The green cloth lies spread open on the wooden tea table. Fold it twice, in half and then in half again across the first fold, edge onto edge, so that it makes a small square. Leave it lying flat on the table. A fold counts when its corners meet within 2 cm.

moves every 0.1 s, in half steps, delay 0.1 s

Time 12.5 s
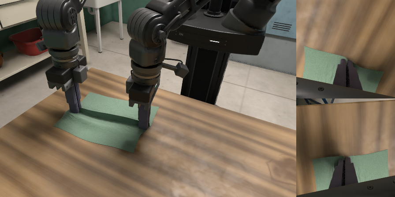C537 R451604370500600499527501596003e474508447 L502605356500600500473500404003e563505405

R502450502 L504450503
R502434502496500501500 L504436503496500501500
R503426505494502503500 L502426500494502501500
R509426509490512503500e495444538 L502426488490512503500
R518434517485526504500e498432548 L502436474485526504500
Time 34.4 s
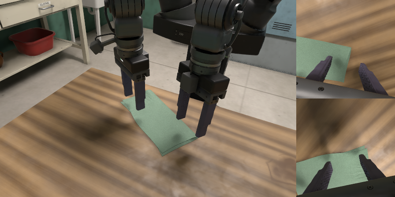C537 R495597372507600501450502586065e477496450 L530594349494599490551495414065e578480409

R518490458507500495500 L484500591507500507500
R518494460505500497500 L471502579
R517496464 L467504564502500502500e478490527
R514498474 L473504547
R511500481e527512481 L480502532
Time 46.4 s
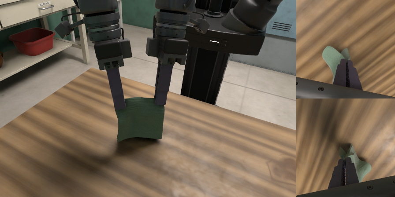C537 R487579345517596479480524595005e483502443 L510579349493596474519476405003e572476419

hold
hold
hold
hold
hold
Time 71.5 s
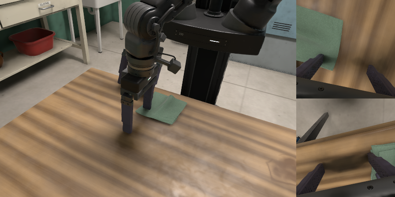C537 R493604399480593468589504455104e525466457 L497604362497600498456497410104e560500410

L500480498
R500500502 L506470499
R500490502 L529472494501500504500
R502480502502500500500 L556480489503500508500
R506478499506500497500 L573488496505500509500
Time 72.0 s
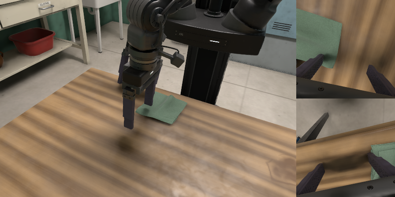C537 R493603399480593468589504455104e525466457 L499599361496600498456496410104e563495410

R511482493509500493500 L576494508505500509500
R514490488511500491500 L572504518503500506500
R518496484514498490500 L563510527
R520502487514498490500 L545512528
R517504490512500489500 L527508524
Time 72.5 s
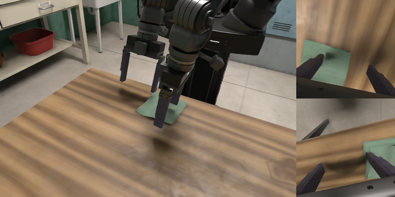C537 R496600397486596477590503456104e515464460 L518599363489599500456495410104e578481408

R511504495 L512504514
R504500499
hold
hold
hold
hold
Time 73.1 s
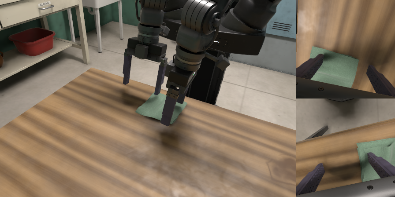C537 R498600395490598482590501456104e511466458 L522600366489599500456496410104e580479409

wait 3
R502504502 L500508500
R502510502 L500518500
R500514502 L500518502
R500512502 L500512502
R502508502
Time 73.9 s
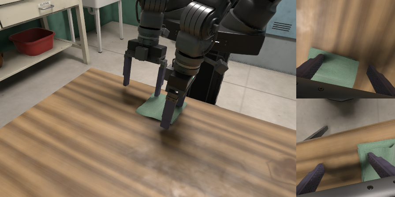C537 R498603395490598482590501456104e512467457 L522603366489599501456496410104e579481408

R502506502 L502502502
R497502506
R494500511
R492502517
R492500517
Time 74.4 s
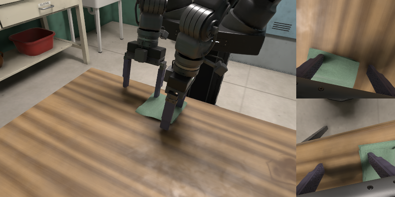C537 R498604396490598482590500456104e511467456 L522604366489599501456496410104e578482408

R492500515
R492500511
R495500507
hold
hold
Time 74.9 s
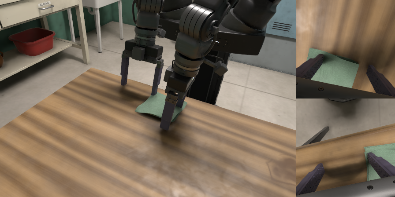C537 R496604399490598482590500456105e510467458 L522604366489599501456496410104e578482408

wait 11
R502496502 L502496502
R502490502 L502488502
R500482502 L502478500
R498476502 L500472498500502502500
R496474501 L501468492e505488507
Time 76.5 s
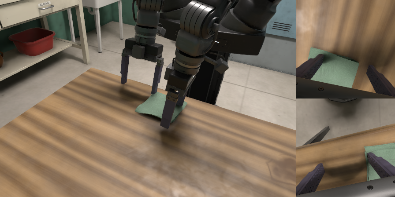C537 R496602399490598482590501456104e510465459 L522602366489599501456496410104e579480408

R494474501 L501470490500500500500e501492506
R494482499 L501482494
hold
hold
R502500502 L500498502
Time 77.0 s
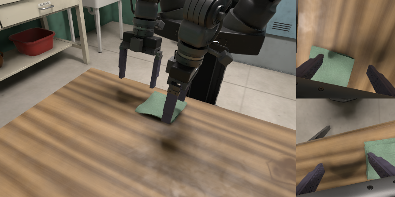C537 R494597399490598482590501456104e509463463 L522597364489599501456496410104e580478409

hold
hold
R495478503500498500506 L510478497500500500506
R487454508 L521454493
R480440513 L534440488
R474434515 L544438488
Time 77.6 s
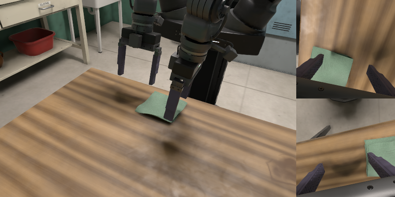C537 R493593400490598482590501457104e507461467 L524592363489599501456496410106e583476410

R470436516 L551440485
R470440516 L550446487
R474454515 L542458490
R483468510 L529470492
R491484505 L517484496
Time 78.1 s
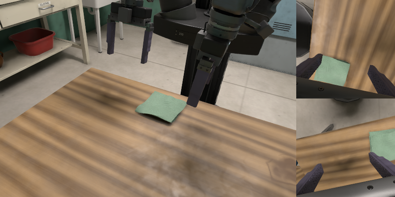C537 R485577404490598482590501457110e502456481 L536577360489599501456496410110e594468414

hold
hold
hold
hold
hold
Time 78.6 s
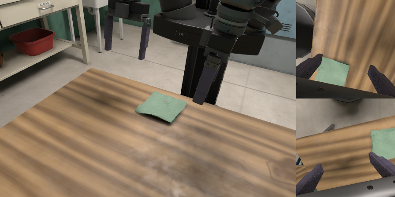C537 R484575404490598482590501456110e502456482 L538575359489599501456496410110e596468414

hold
hold
hold
hold
hold
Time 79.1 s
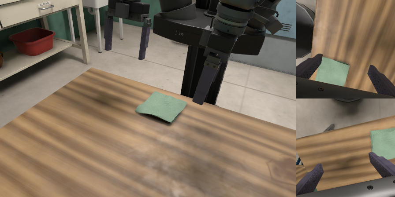C537 R484575404490598482590501456110e502456482 L538575359489599501456496410110e596468414

done
